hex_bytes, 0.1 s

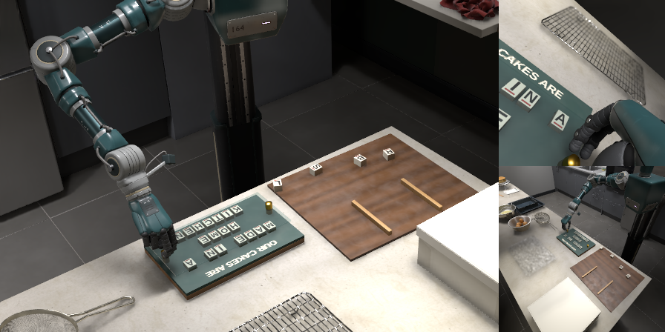R -283 1204 1423, 1 100 -1, 55 -1 -83, 16, tips 15 28 124, 24 59 125, 6 59 125, -10 43 56, -22 42 51. Base. Camera 1268, -4 57 82, 100 7 0

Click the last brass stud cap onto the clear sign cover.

8217E17358008008009A78007C38018008517FF80184C8008007F88217FE7F681E800800800
